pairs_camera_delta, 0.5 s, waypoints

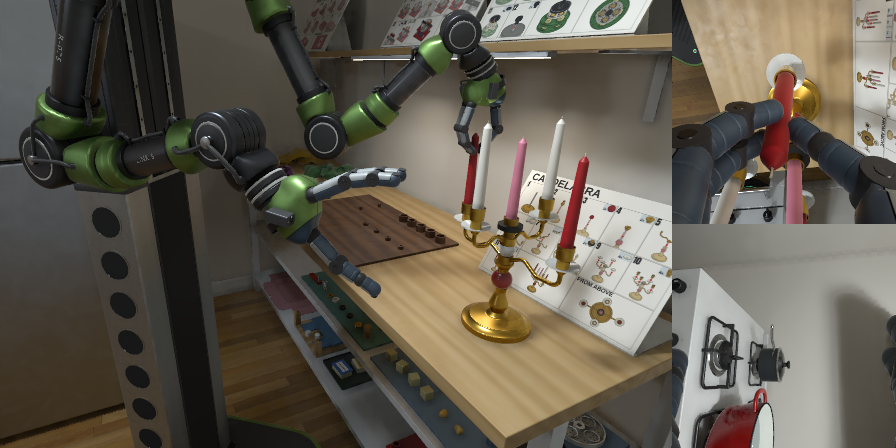R 52 13 508, 90 28 -34, 13 -91 -40, 126, tips 0 -75 146, 12 74 147, -12 74 147. L 303 -167 916, -4 94 34, 98 -2 19, 4, tips 0 10 145, 12 -9 147, -12 -13 147. Base. Camera 535, 0 -93 -36

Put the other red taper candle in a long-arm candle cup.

R: position x=+0 y=+0 z=+0 thumb thumb_x=+0 thumb_y=+0 thumb_z=+0 index index_x=+0 index_y=+0 index_z=+0 middle middle_x=+0 middle_y=+0 middle_z=+0 | L: position x=+0 y=+2 z=+0 rotation rx=+0.0 ry=+0.0 rz=+0.1 grip=+11 thumb thumb_x=+0 thumb_y=+7 thumb_z=+1 index index_x=+0 index_y=-7 index_z=+0 middle middle_x=+0 middle_y=-7 middle_z=+0 | base forward=+0 left=+0 turn_left=+0.0
